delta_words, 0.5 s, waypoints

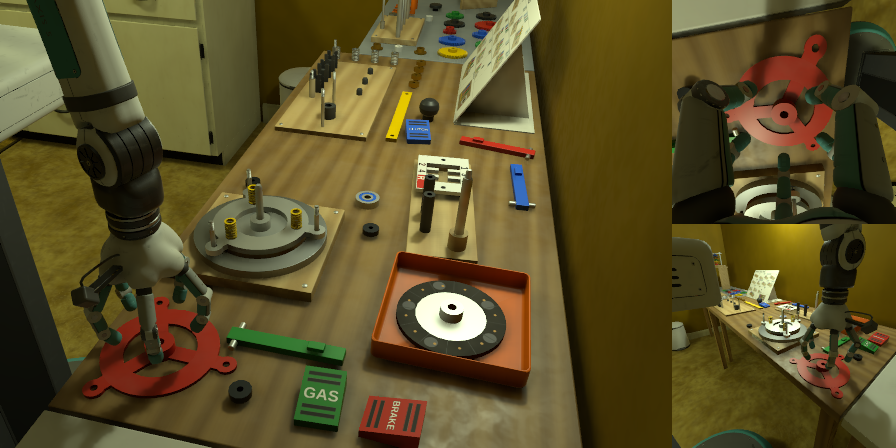R -227 553 576, 0 100 0, -25 0 97, 96, tips 0 -61 147, 50 -16 147, 31 43 147, -32 44 147, -52 -17 147. Camera 613, 1 56 83, 100 -2 0

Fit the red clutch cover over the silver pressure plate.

R down 14 tipaway 0 close 37t500518499i484505499m489486499r511485499l517505499
